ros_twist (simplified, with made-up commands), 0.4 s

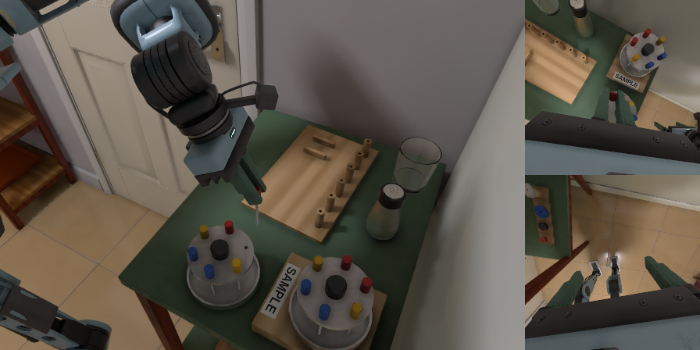R 359 -166 765, 0 0 -100, 0 -100 0, 110. L 510 152 1043, 44 -7 -89, -15 -99 0, 12. Base. Camera 564 -220 1474, -8 68 -73, 99 10 -1

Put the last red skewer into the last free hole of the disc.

right_twist: {linear: {x: 0.000, y: 0.000, z: 0.000}, angular: {x: 0.00, y: 0.00, z: 0.00}}
right_gripper: {position: 0.110}
left_twist: {linear: {x: -0.036, y: -0.045, z: -0.017}, angular: {x: 0.00, y: 0.00, z: -0.26}}
left_gripper: {position: 0.000}
cmd_vel: {linear: {x: 0.000, y: 0.000}, angular: {z: 0.000}}
